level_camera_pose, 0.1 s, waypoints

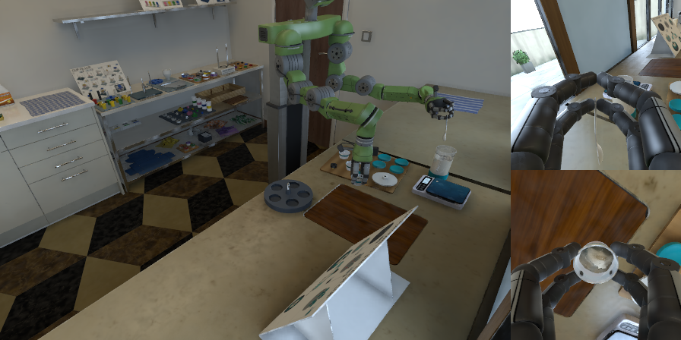R 366 659 950, 0 100 -1, 22 1 98, 32, tips 19 -24 146, 18 24 146, -18 24 146, -18 -24 146. L 835 543 1264, -10 0 -100, -96 26 10, 0, tips 18 7 146, 18 -6 146, -18 -7 146, -18 8 147. Base. Camera 759, -2 54 84, 100 5 0
R591665487500600499522501598032t500500500i500500500m500500500r500500500 L709636566490500400404526510000t500500500i500500500m500500500r500500500 B500500500

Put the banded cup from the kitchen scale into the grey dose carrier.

R591665487500600500522500598017t500504498i501494498m501493498r501507499 L709635566490500400404526510001t500499499i500502499m500504498r500496497 B499502495
